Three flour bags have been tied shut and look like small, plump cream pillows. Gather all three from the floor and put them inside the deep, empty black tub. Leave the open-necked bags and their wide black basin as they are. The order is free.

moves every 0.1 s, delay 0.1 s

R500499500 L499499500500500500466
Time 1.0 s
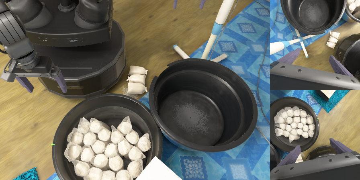C557 R421647345500600500400500501110e372551408 L560636452500600500400500501110e482537460

L494507502500499500500
L486520505501496501500
R499500501 L480530508502492502500
L476534509503487503500
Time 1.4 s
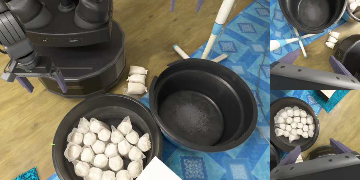C557 R421647345500600500400500501110e372551408 L555644454498600502400498494101e481537460

L475534509503484504500
L475534508503483505500
L476534508503483505500
L476534508502483505500
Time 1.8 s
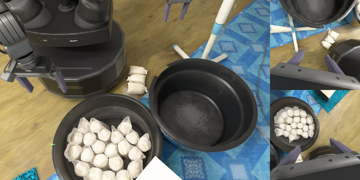C557 R421647345500600500400500501110e372551408 L544660458490599505405492469076e486538458

L475533507502483506500
L475532507502483506500
R500499500 L476532507501483505500
L477533507501483505500
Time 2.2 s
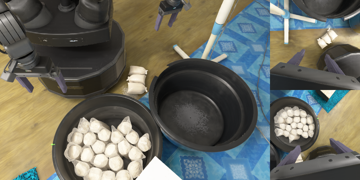C557 R421647345500600500400500501110e372551408 L534675461481598504417486446076e494542455

L477533506501483505500
L477533506500483505500
L478533506500483505500
L479534505500483505500
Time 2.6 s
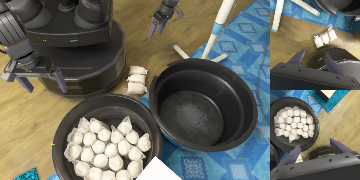C557 R421647345500600500400500501110e372551408 L524690463472596498436480426076e506549452

L480534503499483505500
L481534502498483505500
L482534502498483505500
L483535502498483505500
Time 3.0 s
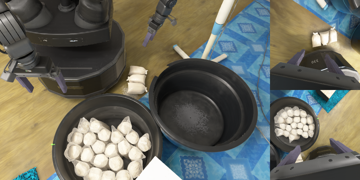C557 R421647345500600500400500501110e372551408 L515706465465593489460474412076e520562454

L484535501498483505500e524534520
L485535499498483504500
L487536498497483504500
L488538498497483504500
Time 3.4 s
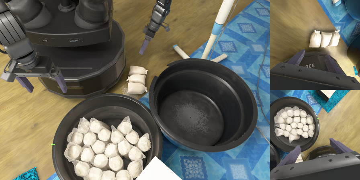C557 R421647345500600500400500501110e372551408 L509722464463590476486469406076e530578463

L490536498498486503500
L494532497499492501500
L497522497499496500500
L499509499
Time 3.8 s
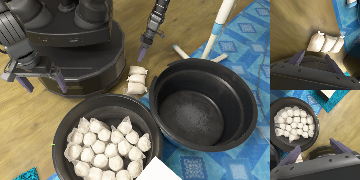C557 R421647345500600500400500501110e372551408 L505736463464588469501467406076e534593470

L500501500
hold
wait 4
L500498500
hold
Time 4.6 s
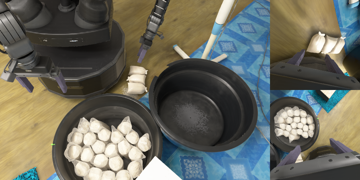C557 R421647345500600500400500501110e372551408 L505736463464588469501467406076e534593471

hold
L499502499
L498512493
L497523486
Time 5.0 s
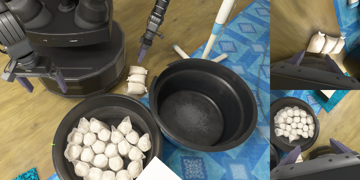C557 R421647345500600500400500501110e372551408 L505737463464588469501467406076e534595471

L498531485
L498533489
L499529493
L500523495
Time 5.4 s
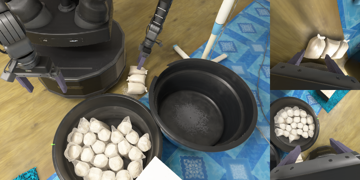C557 R421647345500600500400500501110e372551408 L504750457463588469501467406076e536608471

L500518497
L500513498
L500507500
hold
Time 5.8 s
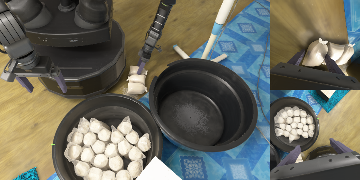C557 R421647345500600500400500501110e372551408 L504757456464587468501466406077e536614471

hold
hold
L499503500502501500471
L499504500
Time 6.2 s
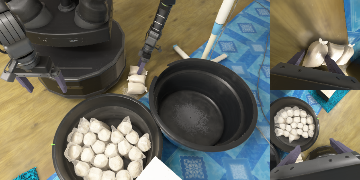C557 R421647345500600500400500501110e372551408 L504757456464587467500465406077e536614471

hold
hold
L499503502
hold
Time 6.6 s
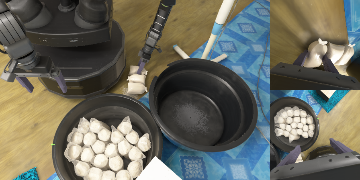C557 R421647345500600500400500501110e372551408 L504758455463587468500465406053e536614471

hold
L499490504
L500477506501500499495
L502462505
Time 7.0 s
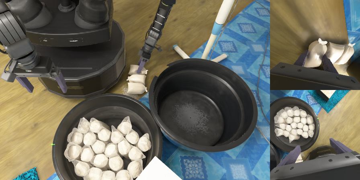C557 R421647345500600500400500501110e372551408 L504753457464588469500467406052e536609471

L504451504500500500505
L508447500500500501500
L511446495
L514447490499500501505
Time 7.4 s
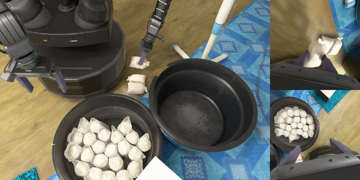C557 R421647345500600500400500501110e372551408 L508731457465588469500467406051e533587466

L516449487
L518450484500500501505
L518451482
L519453480499500500505
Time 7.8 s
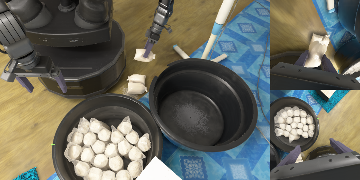C557 R421647345500600500400500501110e372551408 L515709450464588470500467405049e524568456

L521455478499500500500
L521457475499500501505
L523460472
L526465468500500500505
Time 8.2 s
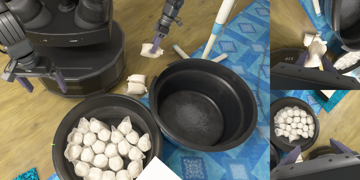C557 R421647345500600500400500501110e372551408 L525691439464588469501467406049e513555452

L527470464
L529479461499500500505
L531488459
L532498457
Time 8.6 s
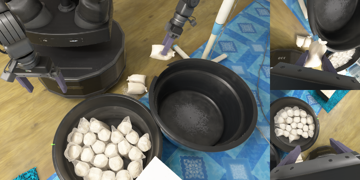C557 R421647345500600500400500501110e372551408 L538682422464588469500467406048e512554448

L531506457499500500505
L529514458
L528521460
L525528463
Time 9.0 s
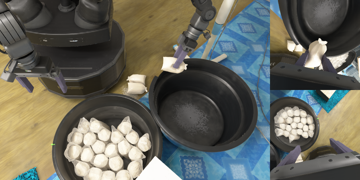C557 R421647345500600500400500501110e372551408 L550688403463588469500467406048e521566439

L521534465500499499505
L515539469
L511544473
L506548478499500499500
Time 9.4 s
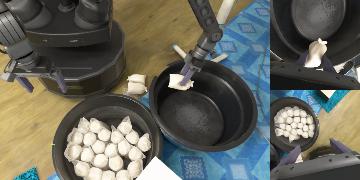C557 R421647345500600500400500501110e372551408 L557705389463588470501467405047e528583431

L502550482
L498551486
L496552489
L495552492500500499505
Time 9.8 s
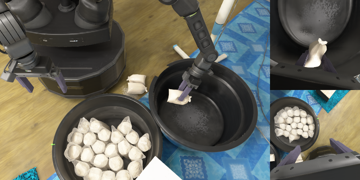C557 R421647345500600500400500501110e372551408 L557728382463588469500467406047e531604426

L495549494
L496543496
L498536499
L499527500
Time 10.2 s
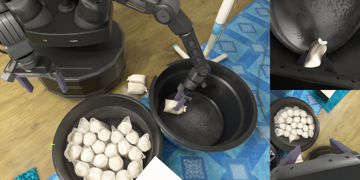C557 R421647345500600500400500501110e372551408 L555748380463588470500467405047e530624424

L500521500
L501515500
L500510501
L500504500
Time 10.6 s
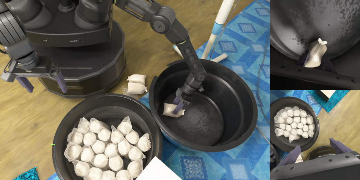C557 R421647345500600500400500501110e372551408 L555756380464588469500467406047e528633425

hold
hold
L499501500500500500531
hold
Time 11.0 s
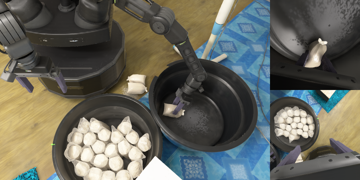C557 R421647345500600500400500501110e372551408 L555756380463588469500467406047e528634425

hold
hold
hold
hold
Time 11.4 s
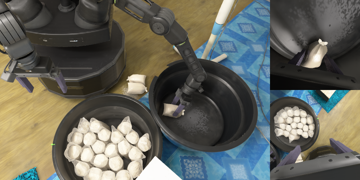C557 R421647345500600500400500501110e372551408 L555756380463588469500467406078e528634425

hold
hold
L500482500
L500465501
L501453501
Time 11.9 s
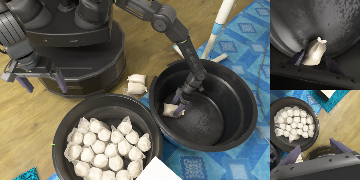C557 R421647345500600500400500501110e372551408 L555749380464588469500467406078e530625424

L499448502500500500500
L499445503
L497445505
L496446508500499501500
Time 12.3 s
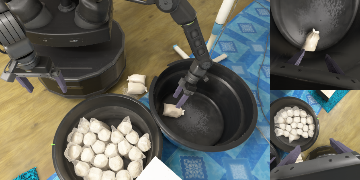C557 R421647345500600500400500501110e372551408 L555727382465588469500467406078e531600426

L494447511
L491448515
L487450519
L483455525
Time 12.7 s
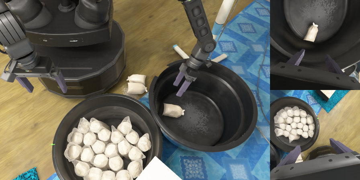C557 R421647345500600500400500501110e372551408 L551704388465588468501467406078e526579431

L479460530
L474469535500500501500
L470479538
L468491540500500500500
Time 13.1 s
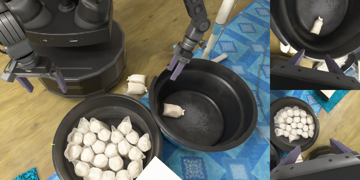C557 R421647345500600500400500501110e372551408 L540691402465588468502467406078e518562440

L467502541
L467511540500499501500
L467518538
L469524536
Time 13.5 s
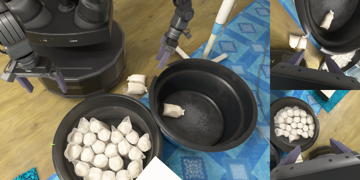C557 R421647345500600500400500501110e372551408 L526695420465588467503466406078e516558446

L470528533
L471532531
L473536528
L475540525501499500500
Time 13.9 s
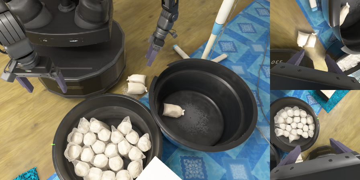C557 R421647345500600500400500501110e372551408 L514709433465588467503466406078e523567451

L477542522
L480544518
L484545514
L489541508
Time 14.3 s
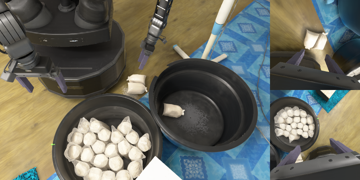C557 R421647345500600500400500501110e372551408 L505729441464588468504467406078e533585460

L493532502
L497517500
hold
hold
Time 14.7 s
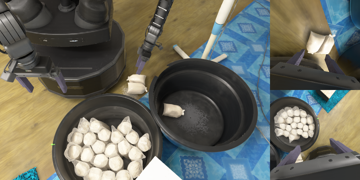C557 R421647345500600500400500501110e372551408 L503738442465588468504467406078e535594463

hold
L502512498500503500500
L503525496500506500500
L501530495
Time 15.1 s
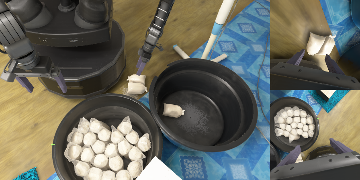C557 R421647345500600500400500501110e372551408 L504744441463588469500467406078e537600461

L500528496
L500524496500500499500
L500519497
L500515498
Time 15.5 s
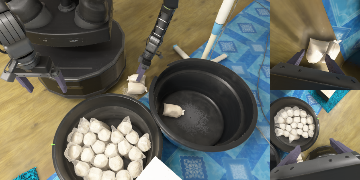C557 R421647345500600500400500501110e372551408 L504755439463588470499467406078e537611461

L500511498
L500506499
hold
L500501500501500500497
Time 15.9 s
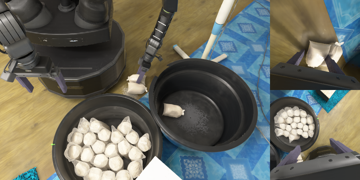C557 R421647345500600500400500501110e372551408 L504758439463588469499466406078e537614461

hold
L500501500501500500497
L500501501
hold
hold
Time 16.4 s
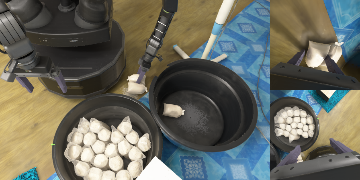C557 R421647345500600500400500501110e372551408 L504758439463587469499466406076e537614461

L499501501501500499472
L499502500
hold
L499502502
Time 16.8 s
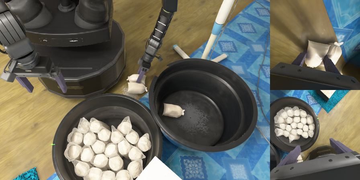C557 R421647345500600500400500501110e372551408 L504758438464588468499466406054e537614462

hold
hold
L499489503
L500475505501500500505
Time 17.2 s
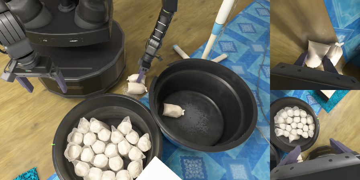C557 R421647345500600500400500501110e372551408 L503756439464588469499466406052e537612462

L501459505
L501447506500501500505
L502443502499501499500
L503444497499500499500
